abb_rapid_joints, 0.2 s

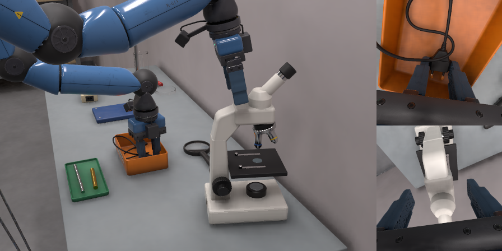R joints -27 45 61 -6 -96 28, 656 56 1103, 20 -1 -98, 3 100 0, 88. L joints 13 7 73 0 -80 -80, 454 303 826, 0 0 -100, 92 40 0, 33. Torso joints 835. Base. Camera 488 -797 1411, 7 91 -41, 100 -9 -3
T_ROB_R: MoveAbsJ [-27.2,44.8,61.4,-5.6,-96.0,27.7], vmax, fine, tool0;
T_ROB_R: g_MoveTo 88.0;
T_ROB_L: MoveAbsJ [13.2,6.7,72.9,0.1,-79.6,-79.8], vmax, fine, tool0;
T_ROB_L: g_MoveTo 33.4;
Set_torso [835.3];
Set_base [0.0,0.0,0.0];

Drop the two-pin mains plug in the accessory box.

T_ROB_L: MoveAbsJ [13.3,6.7,72.7,0.4,-79.5,-79.9], vmax, fine, tool0;
T_ROB_L: g_MoveTo 44.4;
